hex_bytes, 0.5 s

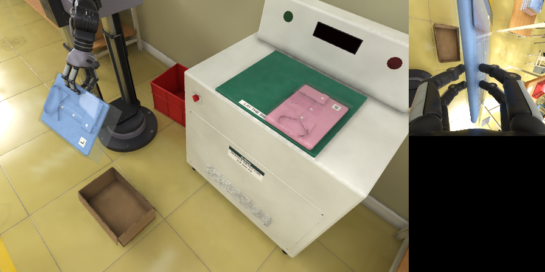R -443 640 730, -29 87 -39, -54 -49 -69, 22, tips 18 -27 144, 18 11 145, -18 11 145, -18 -27 144. Camera 1611, 3 78 63, 100 -4 0

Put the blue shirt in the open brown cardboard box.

6DD8E98A784D7668F0F15800800800800800800800800800800800800
